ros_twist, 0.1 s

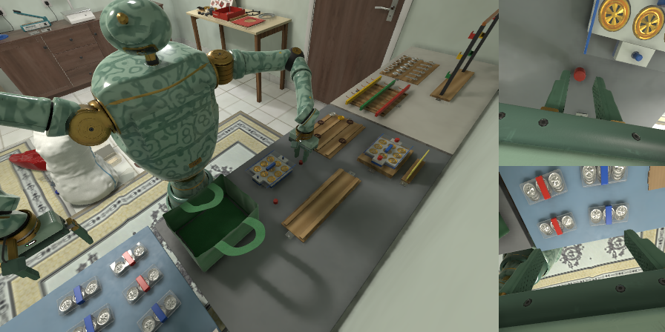R 309 -455 215, 0 0 -100, 0 -100 0, 110. L 413 355 36, 0 0 -100, -100 1 0, 32. Base. Camera 799 -259 741, -52 44 -73, 69 73 -6

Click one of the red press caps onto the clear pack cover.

right_twist: {linear: {x: 0.000, y: 0.000, z: 0.000}, angular: {x: 0.00, y: 0.00, z: 0.00}}
right_gripper: {position: 0.110}
left_twist: {linear: {x: 0.014, y: 0.019, z: -0.072}, angular: {x: 0.00, y: 0.00, z: 0.00}}
left_gripper: {position: 0.032}
cmd_vel: {linear: {x: 0.000, y: 0.000}, angular: {z: 0.00}}
